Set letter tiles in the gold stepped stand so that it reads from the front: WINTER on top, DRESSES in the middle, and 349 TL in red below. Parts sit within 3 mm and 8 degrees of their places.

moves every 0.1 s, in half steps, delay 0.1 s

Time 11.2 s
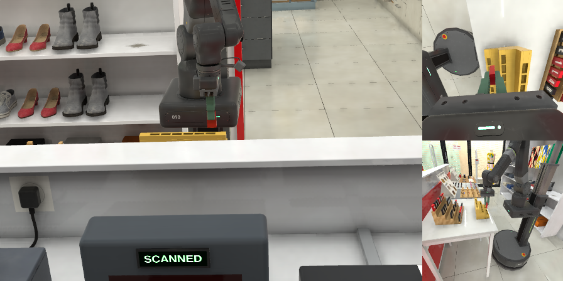C523 R489655659500600500491500400011e491517707

R500548504
R500532502
R498516502
hold
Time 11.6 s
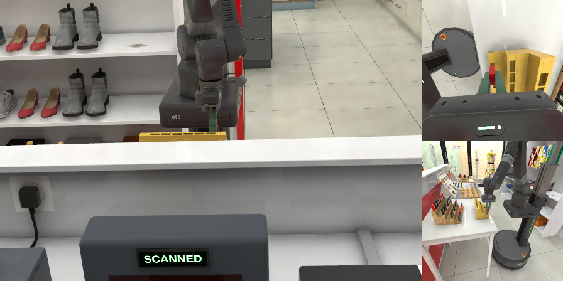C523 R489666661500600500491500400011e495522697

hold
hold
R500506500
R498514500
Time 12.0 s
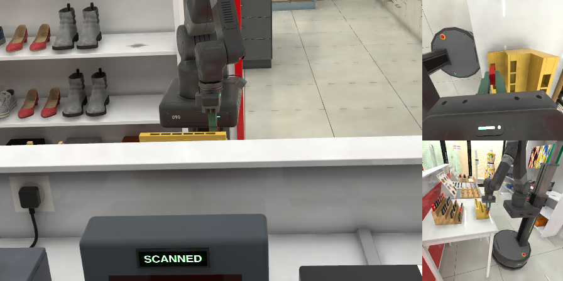C523 R489666661500600500491500400011e495522697

R498516500
R498516500
R500516502
R500516502
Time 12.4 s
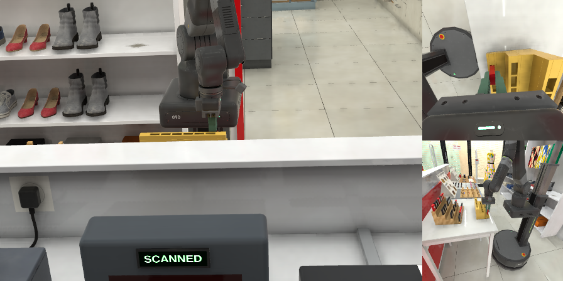C523 R489670661500600500491500400011e496525693

R500512502
hold
hold
hold
R498498502500500500515
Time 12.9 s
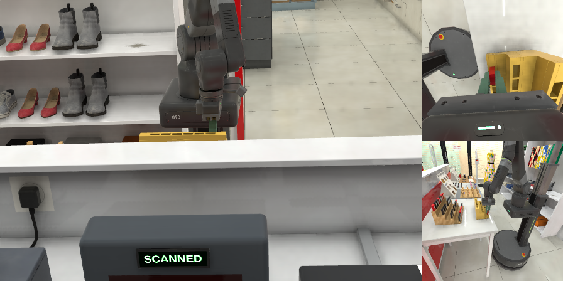C523 R489672661500600500491500400011e497526690

hold
hold
hold
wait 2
R500488500
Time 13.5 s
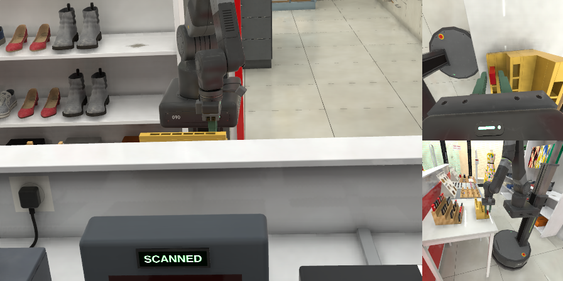C523 R489672661500600500491500400026e497526690

R500470500
R500442500
R498416500
R496398496
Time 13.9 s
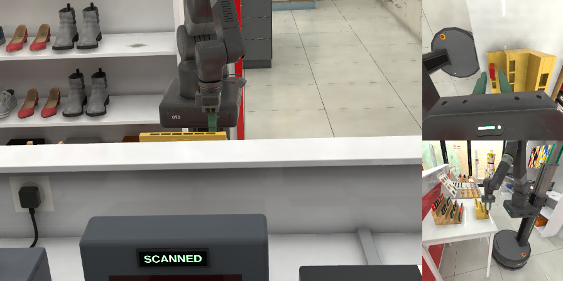C523 R489663660500600500491500400026e495522697

R492392488
R487404474502502500500
R477424455
R467454435500502500500
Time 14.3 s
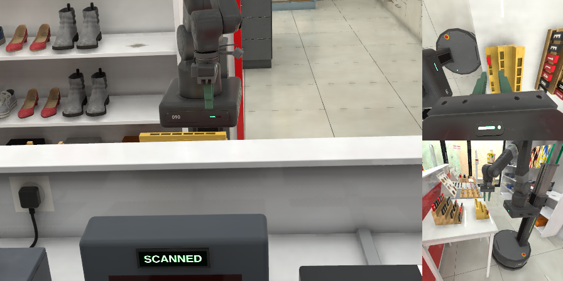C523 R487642656500600500490500401026e488514716

R460484417500502500500
R454512407
R454530405
R454540407500502500500
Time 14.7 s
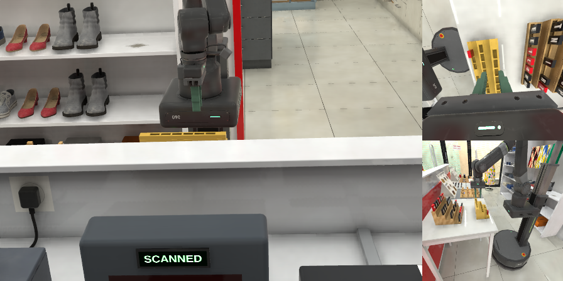C523 R478640638500600501489501401026e485517707

R454546411
R456550413498502502500
R458552413
R462554419
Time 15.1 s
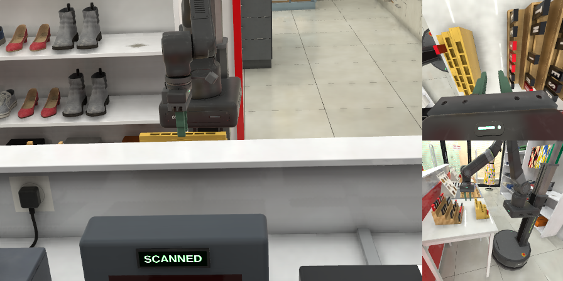C523 R468650619500600501487501401026e482527687

R466556429498502500500
R475554451
R486548478
R498534494
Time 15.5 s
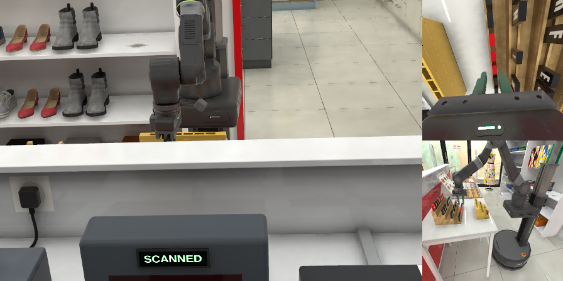C523 R461662606500600501487501401026e478539671

hold
R502502502
hold
hold
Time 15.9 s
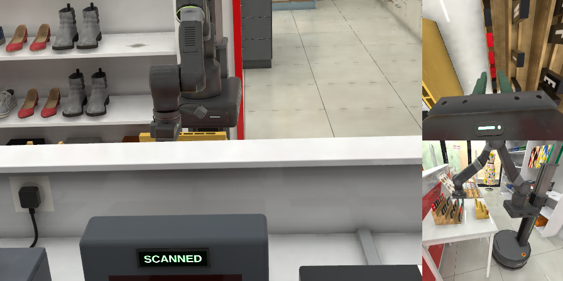C523 R461665605500600500487500401026e478541669

R500514502
R500528502
R500534502
R500530500
R500518502
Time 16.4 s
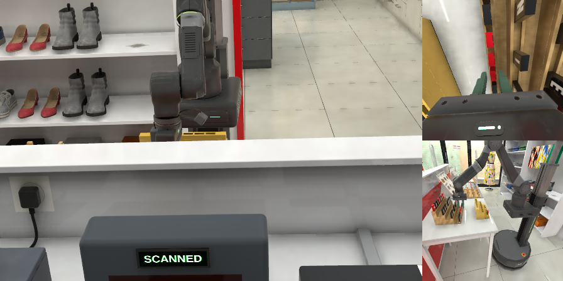C523 R461670605500600500487500401026e478544666

hold
R500498502
R500498502500500500481
hold
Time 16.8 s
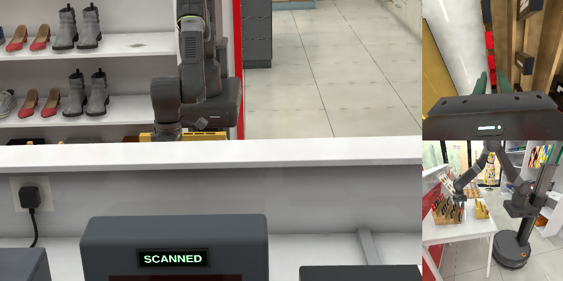C523 R461673605500600500487500401026e478545665

hold
hold
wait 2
R500496502
R500482502
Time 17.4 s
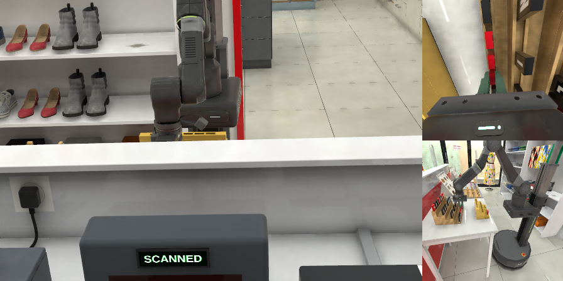C523 R461673605500600500487500401011e478545665

R502462504500500500504
R506436516
R509420530500498500500
R517420550
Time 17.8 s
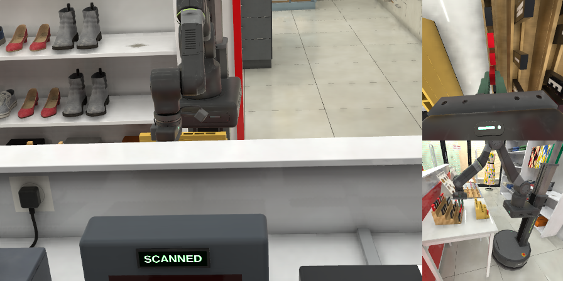C523 R462665606500600500487500401011e479540669

R522428569
R526442581500498500500
R530454589
R532466595
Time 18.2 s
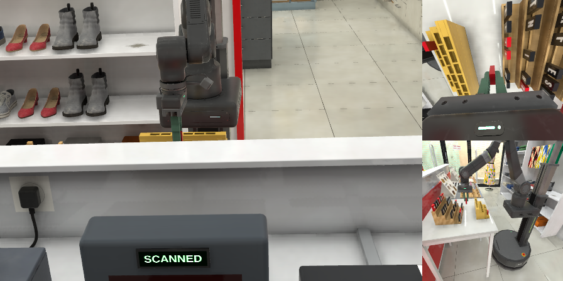C523 R466650620500600499488499401011e481527686

R532476597502498500500
R534490599
R534502597
R532518595500498498500
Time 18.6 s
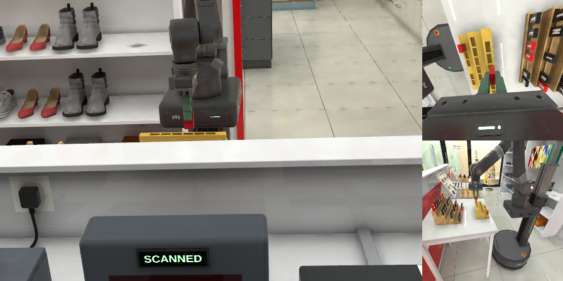C523 R474645640500600500489500401011e484519703

R530534589
R522552571500498500500
R515566548
R509566526
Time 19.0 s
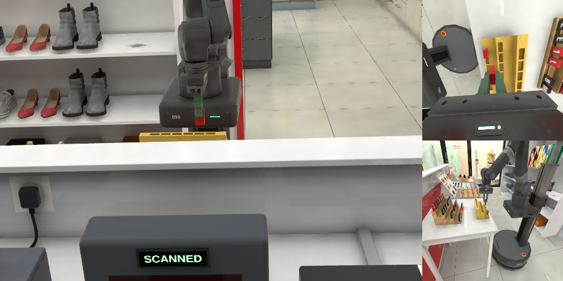C523 R480652658500600499490499400011e487516709

R504558510
R500542502
R498528502
R498514502
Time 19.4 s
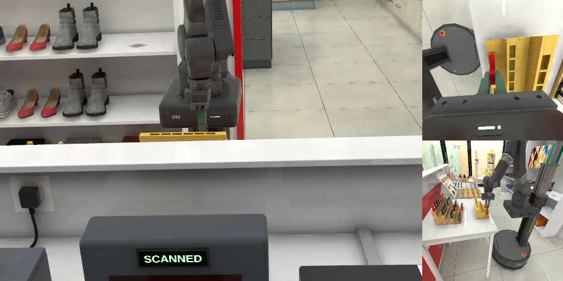C523 R481664661500600500491500400011e490521698

hold
hold
hold
R500506500
R500514500
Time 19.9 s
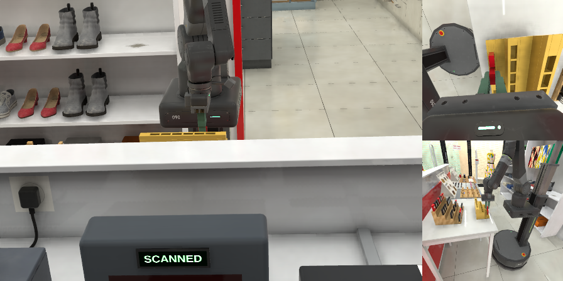C523 R481666662500600500491500400011e490522696

R500516500
R500516502
R500516502
R500518502
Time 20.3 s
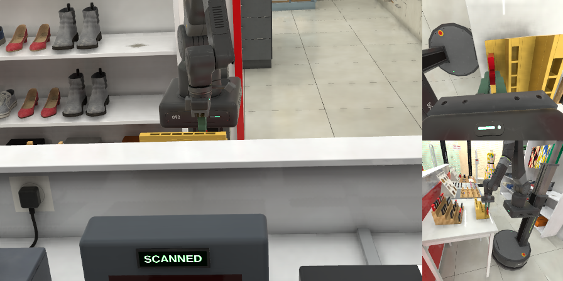C523 R481670661500600500491500400011e491524692

hold
hold
R500500502
hold
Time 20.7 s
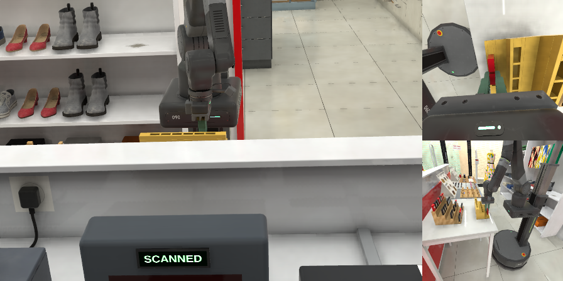C523 R481672661500600500491500400011e492526690

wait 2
R498500502502500500515
hold
R500500502500500500500
hold
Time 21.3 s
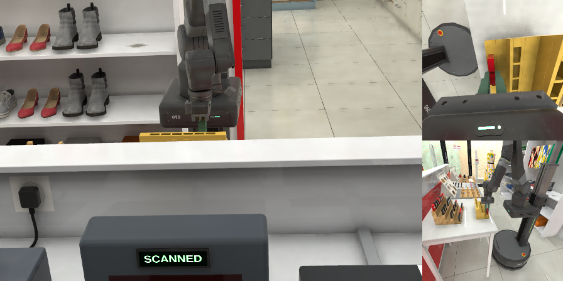C523 R481672661500600501491501400021e492526689

hold
hold
R500488500
R500470500
R498444500
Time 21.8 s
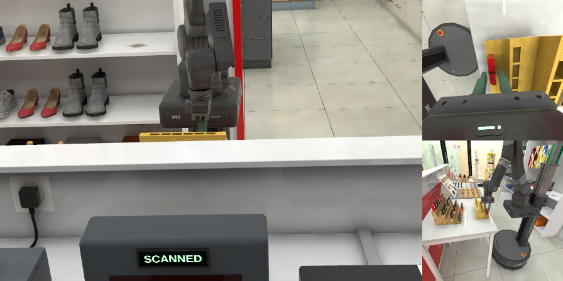C523 R481671661500600500491500400026e492526690

R498418500
R496402494
R492396484
R487402468500502500500
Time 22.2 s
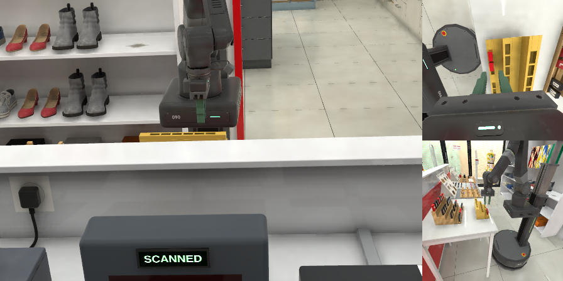C523 R481653660500600500491500400026e488517707

R481410450
R476426429
R470444415
R466462405
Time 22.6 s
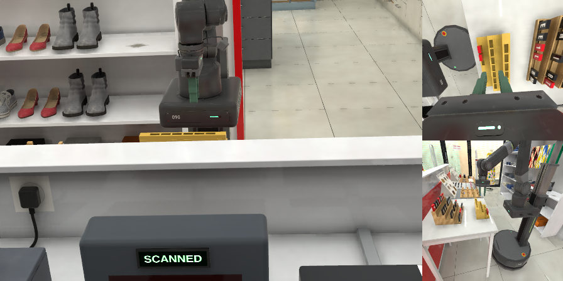C523 R476635648500600500490500401026e484514717

R464476401500502500500
R464486399
R464492399
R464496399
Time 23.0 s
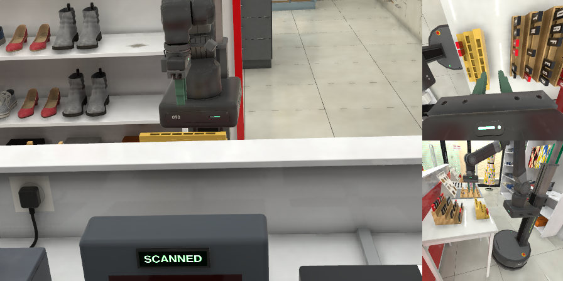C523 R468630626500600500489500401026e482518704

R464498399500502500500
R464502399
R464504399
R464506401
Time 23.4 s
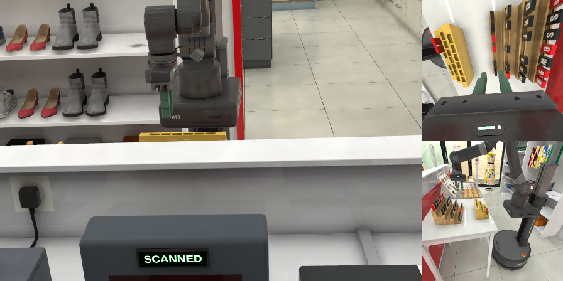C523 R460630604500600501488501401026e479527686

R464506401498502500500
R464510401
R464512401
R466514409
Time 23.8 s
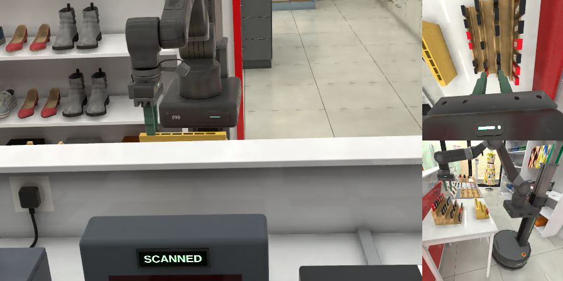C523 R452632582501600501487501401026e475541669

R472518425498502502500
R483526450
R492532478
R498528496
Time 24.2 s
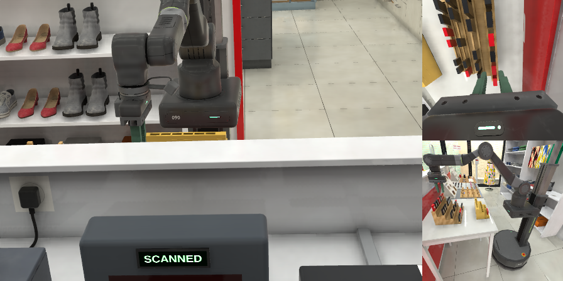C523 R447637568500600501487501401026e471557656

hold
hold
hold
R500514502
R502528502
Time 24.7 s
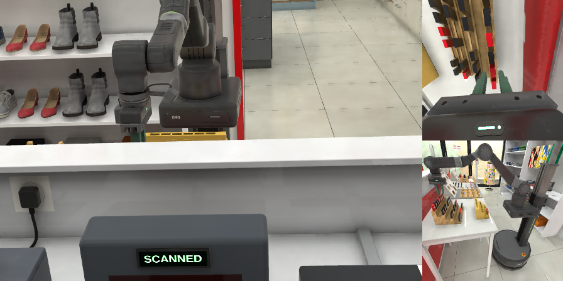C523 R447640568500600500487500401026e471559655

R502534502
R502530502
R500518502
hold
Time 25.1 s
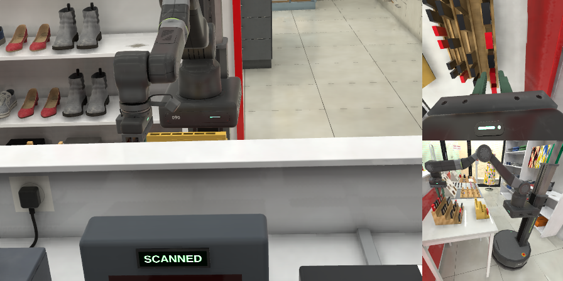C523 R447646568500600500487500401026e471561653

R500498502
R500498502500498500481
hold
hold
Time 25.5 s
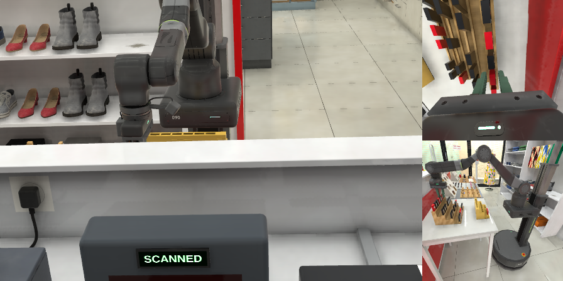C523 R447647568500600500487500401026e471561653

hold
hold
hold
R500494502
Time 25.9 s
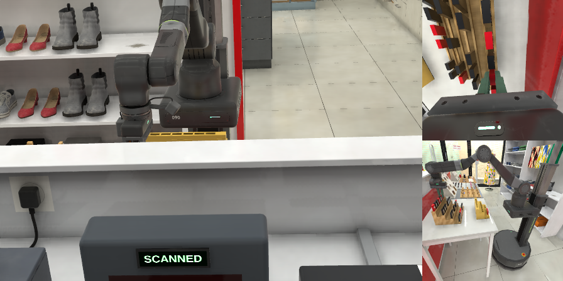C523 R447647568500600500487500401011e471561653

R502480504
R502464510500500500504
R509458532
R517462560
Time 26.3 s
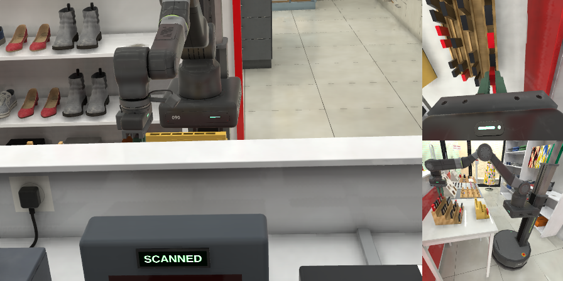C523 R447643569500600500487500401011e471559654

R524468587
R528478601
R528486607
R528492609500498498500
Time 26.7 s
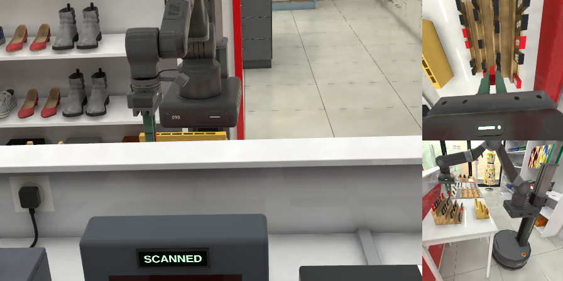C523 R453637588500600500488500401011e474542668

R530498609
R530502609502498500500
R530506609
R528508609
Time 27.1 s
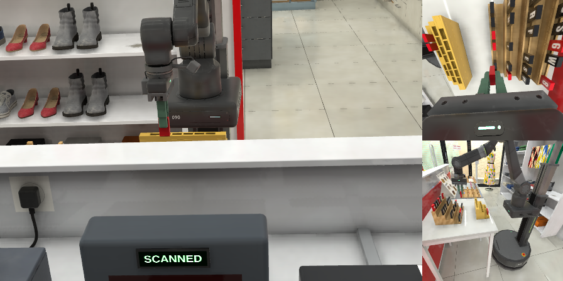C523 R459637611500600500489500401011e477529684

R528512609
R530516607500498500500
R528522605
R528526605
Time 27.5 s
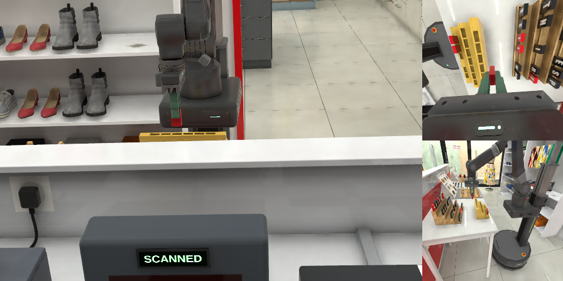C523 R466641634500600500490500401011e480520699

R526534603502498500500
R526544597
R522556585
R519566566
